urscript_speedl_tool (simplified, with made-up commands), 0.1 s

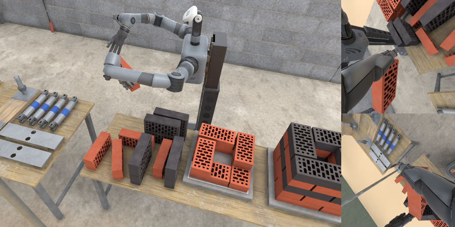R -338 817 1369, -25 3 -97, -31 94 11, 26, tips 58 103 74, 33 142 97, 6 148 107, -23 153 85. L -285 919 1142, -52 74 41, -85 -50 -17, 28, tips 58 -103 74, 33 -142 96, 6 -153 101, -22 -144 97. Base. Camera 1455, 3 72 69, 100 -5 0

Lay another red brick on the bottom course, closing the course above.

right: speedl(in_tool([0.000, 0.000, 0.000, 0.00, 0.00, 0.00]), a=5)
right: rq_move(184)
right: set_thumb([0.000, 0.000, 0.000])
right: set_index([0.000, 0.000, 0.000])
right: set_middle([0.000, 0.000, 0.000])
right: set_ring([0.000, 0.000, 0.000])
left: speedl(in_tool([0.000, 0.000, 0.000, 0.00, 0.00, 0.00]), a=5)
left: rq_move(182)
left: set_thumb([0.000, 0.000, 0.000])
left: set_index([0.000, 0.000, 0.000])
left: set_middle([0.000, 0.000, 0.000])
left: set_ring([0.000, 0.000, 0.000])
set_base([0.000, 0.000, 0.00])
